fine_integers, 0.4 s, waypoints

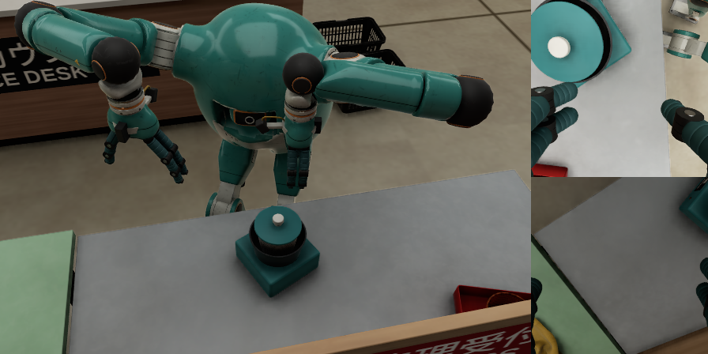R 493 -92 1030, 0 0 -100, 0 100 0, 126, tips 0 -75 146, 12 74 147, -12 74 147. L 357 176 962, 1 0 -100, -97 -24 0, 69, tips 0 44 146, 12 -42 147, -12 -43 147. Base. Camera 1041 297 1696, -65 -18 -74, -26 96 0
49263,-9238,103024,-19,-31411,-7,12610,0,-7488,14559,1151,7361,14675,-1151,7361,14675,35732,17619,96234,-24757,19334,-96,6934,0,4380,14570,1152,-4228,14700,-1152,-4302,14652,0,0,0

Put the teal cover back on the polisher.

done
